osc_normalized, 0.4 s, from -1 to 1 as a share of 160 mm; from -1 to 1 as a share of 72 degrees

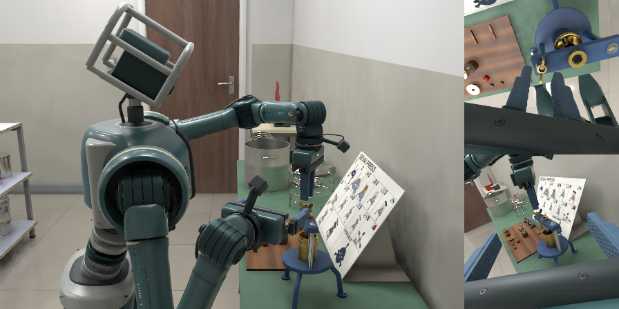R 301 -279 324, 60 79 -7, 80 -61 -3, 110. L 451 -21 256, 0 0 -100, -61 -80 0, 26. Base. Camera 88 -1098 655, 15 96 -26, 99 -15 0

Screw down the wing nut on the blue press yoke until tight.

[0.000, 0.000, 0.000, 0.000, 0.000, 0.000, -1.00, -0.001, -0.001, -0.088, 0.000, 0.000, 0.062, 0.53, 0.000, 0.000, 0.000]
